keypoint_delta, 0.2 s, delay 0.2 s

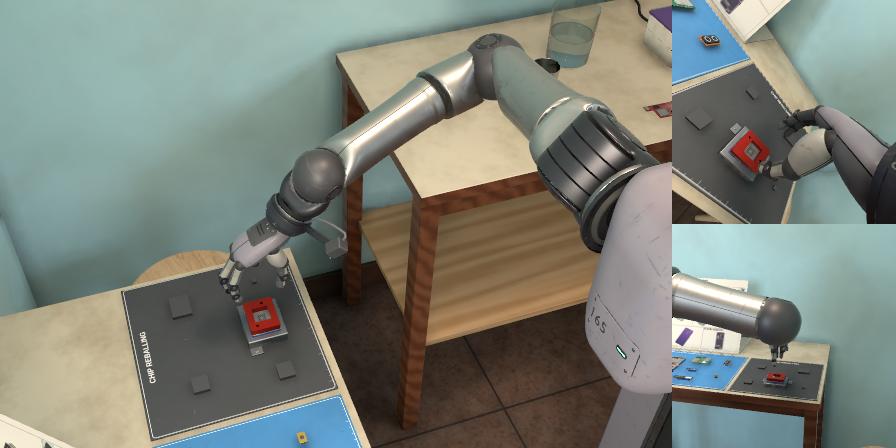R -117 919 811, -1 100 3, -95 0 -32, 51, tips 13 7 104, 20 71 106, 5 71 105, -8 34 55. Base. Camera 1009, -1 70 71, 100 1 0

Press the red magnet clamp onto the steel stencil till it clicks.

R500483500500500500500501500t500500500i500499500m500500500r500500500 B500500500
